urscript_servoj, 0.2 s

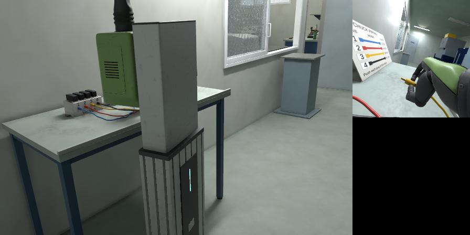R joints -14 68 109 -108 127, 356 -624 959, 19 -56 -81, -37 -80 47, 3, tips 17 33 107, 18 58 107, 6 45 63, -10 43 56. Torso joints 692. Base. Camera -567 786 1343, 46 -83 -32, -88 -48 -4
servoj([-0.2420, 1.1938, 1.8949, -1.8766, 2.2225])
rq_move(246)
set_thumb([0.017, 0.033, 0.107])
set_index([0.018, 0.058, 0.107])
set_middle([0.006, 0.045, 0.063])
set_ring([-0.010, 0.043, 0.056])
set_torso([0.692])
set_base([0.000, 0.000, 0.0000])

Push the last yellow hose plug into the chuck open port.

servoj([-0.2408, 1.1921, 1.8946, -1.8769, 2.2216])
rq_move(254)
set_thumb([0.017, 0.037, 0.105])
set_index([0.019, 0.053, 0.104])
set_middle([0.007, 0.045, 0.063])
set_ring([-0.010, 0.042, 0.056])
set_base([-0.010, -0.001, 0.1185])
